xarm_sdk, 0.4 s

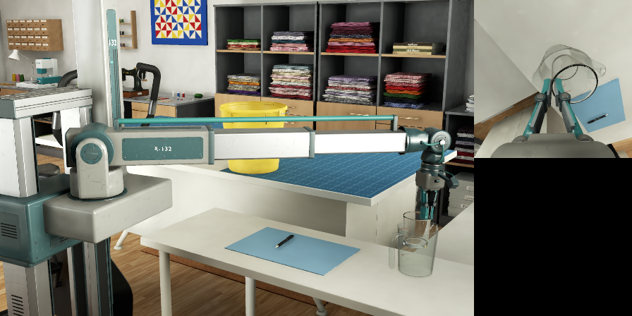R 829 564 180, -4 -5 -100, -60 -80 6, 5. Base. Camera 1120 -1188 747, -46 86 -22, 88 47 -1
arm.set_servo_cartesian([828.6, 564.3, 180.3, 176.5, 0.1, -36.9])
arm.set_gripper_position(44)
base.move(0.0, 0.0, 0.0)

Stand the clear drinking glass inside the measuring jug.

arm.set_servo_cartesian([828.1, 564.7, 106.8, 176.4, 0.0, -36.9])
arm.set_gripper_position(0)
base.move(-0.1, 0.0, 0.0)
